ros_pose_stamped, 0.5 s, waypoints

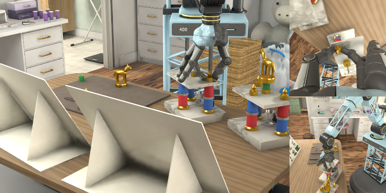R 753 50 168, 1 0 -100, 18 -98 0, 19, tips 0 -21 175, 30 102 174, 0 21 178, -30 98 175. Camera 2351 1 659, -94 -10 -34, -10 99 -2
pose: {position: {x: 0.7532, y: 0.0500, z: 0.1682}, orientation: {x: -0.996, y: -0.091, z: -0.003, w: 0.001}}
gripper: {position: 0.0186}
thumb: {thumb_x: 0.0000, thumb_y: -0.0206, thumb_z: 0.1746}
index: {index_x: 0.0303, index_y: 0.1021, index_z: 0.1739}
middle: {middle_x: 0.0000, middle_y: 0.0213, middle_z: 0.1776}
ring: {ring_x: -0.0303, ring_y: 0.0975, ring_z: 0.1753}

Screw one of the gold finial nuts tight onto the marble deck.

pose: {position: {x: 0.7532, y: 0.0497, z: 0.1667}, orientation: {x: -0.996, y: -0.089, z: -0.003, w: 0.000}}
gripper: {position: 0.0235}
thumb: {thumb_x: 0.0000, thumb_y: -0.0231, thumb_z: 0.1748}
index: {index_x: 0.0303, index_y: 0.1031, index_z: 0.1739}
middle: {middle_x: 0.0000, middle_y: 0.0244, middle_z: 0.1779}
ring: {ring_x: -0.0303, ring_y: 0.0985, ring_z: 0.1743}
